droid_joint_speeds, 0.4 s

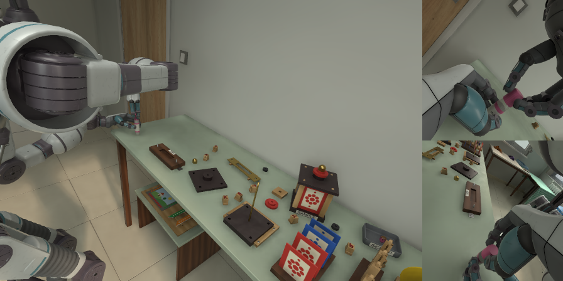R joints 105 -7 -97 64 -78 114 28, 634 183 124, 0 0 -100, -69 -72 0, 16, tips 22 36 153, 33 75 155, 8 71 153. L joints 17 14 10 105 85 -53 15, 637 190 57, 16 -97 -17, -99 -17 1, 20, tips 22 -37 153, 33 -77 154, 10 -78 154. Torso joints 481. Base. Camera -214 -753 649, 78 41 -47, 51 -86 10

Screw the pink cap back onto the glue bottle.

[-0.16, 0.25, 0.31, -0.01, 0.41, -0.53, 1.52, 0.99, 0.000, 0.000, 0.000, 0.000, 0.000, 0.000, 0.000, 0.000, 0.000, 0.00, 0.00, 0.00, 0.00, 0.00, 0.00, 0.00, 0.95, 0.000, 0.000, 0.000, 0.000, 0.000, 0.000, 0.000, 0.000, 0.000, 0.000, 0.000, 0.000, 0.000]
